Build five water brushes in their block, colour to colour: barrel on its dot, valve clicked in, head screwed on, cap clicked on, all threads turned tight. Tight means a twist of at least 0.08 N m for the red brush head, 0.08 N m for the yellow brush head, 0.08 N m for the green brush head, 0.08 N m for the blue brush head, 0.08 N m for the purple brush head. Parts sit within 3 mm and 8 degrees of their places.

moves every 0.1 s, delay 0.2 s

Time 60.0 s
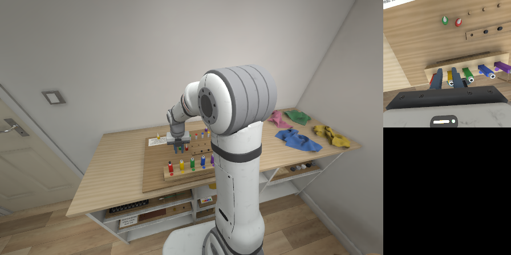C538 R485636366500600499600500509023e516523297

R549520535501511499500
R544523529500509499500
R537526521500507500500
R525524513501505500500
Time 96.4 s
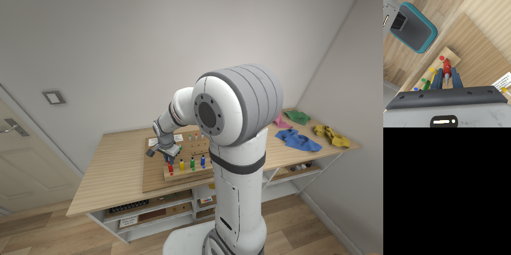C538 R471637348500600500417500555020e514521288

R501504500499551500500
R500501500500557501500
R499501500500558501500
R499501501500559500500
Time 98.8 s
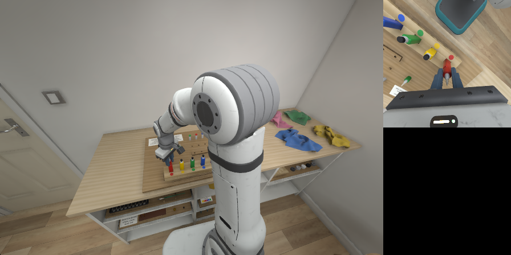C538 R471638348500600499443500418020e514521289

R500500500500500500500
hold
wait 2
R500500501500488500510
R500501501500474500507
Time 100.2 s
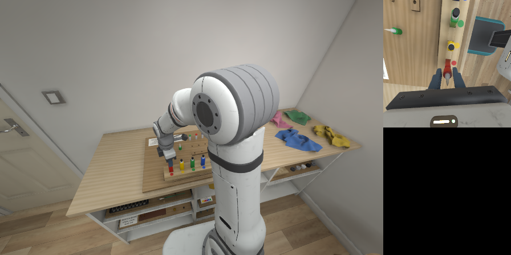C538 R472639348500600500553500415027e514521289

R500500500500442500500
R500499500500442500500
R500499500500442499500
R500500500500442499500
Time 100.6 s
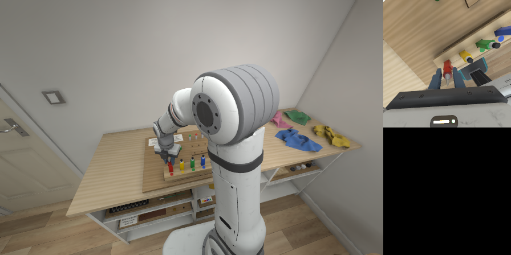C538 R471639348500600500599500487027e514521289

R500500500500442500500
R500500500500442500500
R500500500500442499500
R500500500500441499500
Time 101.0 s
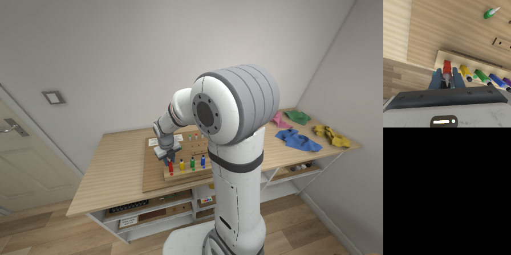C538 R471638348500600500581500559027e514521289

R500500500500441500500
R501500500500442500500
R500500499501442500500
R500500499501442500500
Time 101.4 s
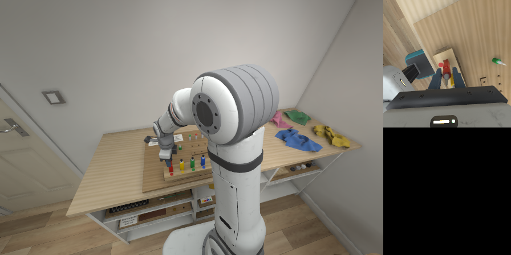C538 R471639349500600500495500600027e514521289

R500499500500442499500
R500500500500442499500
R500500500500442500500
R500500500500444500500
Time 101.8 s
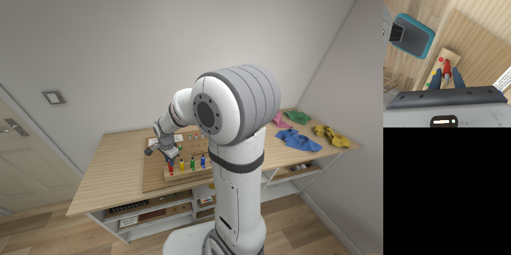C538 R471639348500600500427500569027e514521289

R500500500500454500500
R500500500500468500473
R500500500500494500500
R500500500500519500500
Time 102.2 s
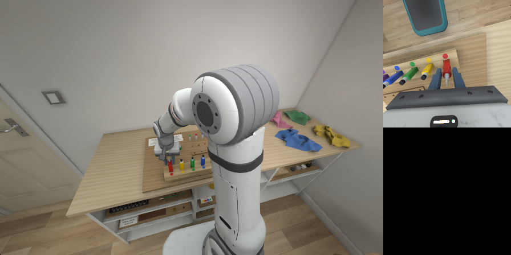C538 R471639348500600499401500485027e514521289

R500500500500540500500
R500500500500552500500
R500500500500557500500
R500500500500558501500
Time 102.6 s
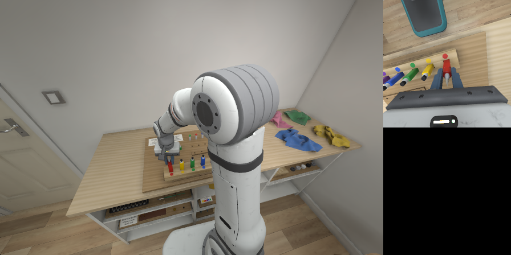C538 R471639348500600499400500505020e514521289

R500500500500558501500
R499500500500559501500
R499500500500559500500
R499500500500558501500
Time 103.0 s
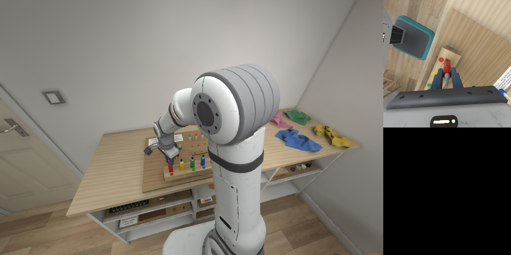C538 R472639348500600500439500579020e514521289

R499500501500558501500
R500500501500558501500
R499500501501558501500
R499500500501559501500
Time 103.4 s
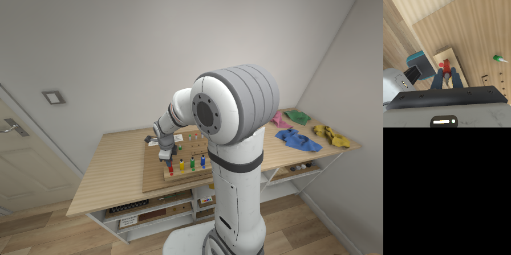C538 R471639348500600500522500598020e513521289

R500500500501559501500
R500500501500558501500
R500500501500558501500
R500500500500558501500
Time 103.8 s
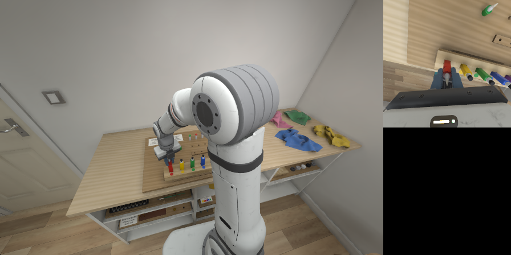C538 R472639348500600500589500546020e514521289

R500500500501558500500
R499500500500558500500
R499500501500558501500
R500500501501559501500
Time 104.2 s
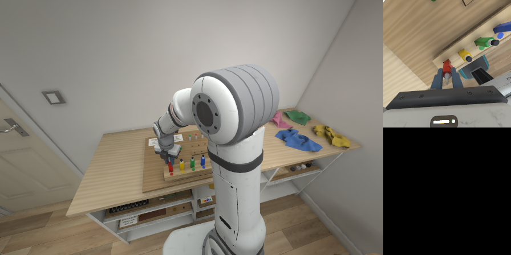C538 R472639348500600500596500472020e513521289

R500500500501559501500
R500500500501558501500
R500500501500558501500
R500500501500556501500
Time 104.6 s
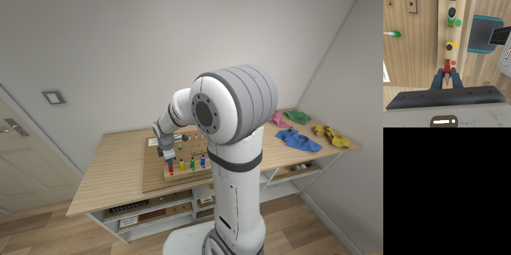C538 R471639348501600500539499408020e513521289

R500500501501546500500
R499500500501531500510
R499500500501506500507
R500500501501481500500
